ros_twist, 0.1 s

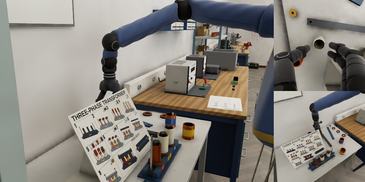R 854 12 118, 0 0 -100, -98 -19 0, 54, tips 0 -39 176, 15 38 178, -15 37 178. Base. Camera 64 910 551, 55 -79 -26, -82 -57 1

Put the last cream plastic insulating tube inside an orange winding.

twist: {linear: {x: 0.011, y: 0.001, z: -0.041}, angular: {x: 0.00, y: 0.00, z: 0.00}}
gripper: {position: 0.054}
thumb: {thumb_x: 0.000, thumb_y: 0.000, thumb_z: 0.000}
index: {index_x: 0.000, index_y: 0.000, index_z: 0.000}
middle: {middle_x: 0.000, middle_y: 0.000, middle_z: 0.000}
cmd_vel: {linear: {x: 0.000, y: 0.000}, angular: {z: 0.00}}
